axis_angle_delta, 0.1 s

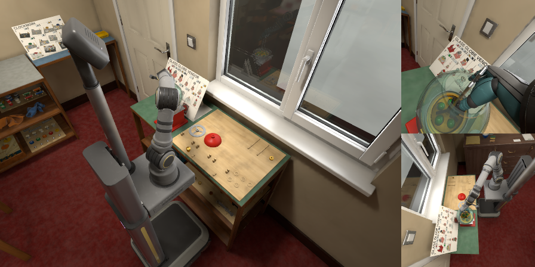R 401 395 1091, -7 30 -95, 94 34 4, 51, tips 13 -3 105, 13 84 105, 5 37 62. Base. Camera -232 -569 1920, 46 49 -74, 73 -68 0

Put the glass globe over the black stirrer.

position: 0.1 -0.1 -0.3; gripper: 8.1; thumb: 0.2 -3.1 -1.6; index: 0.3 3.3 -2.2; middle: 0.0 0.0 0.0
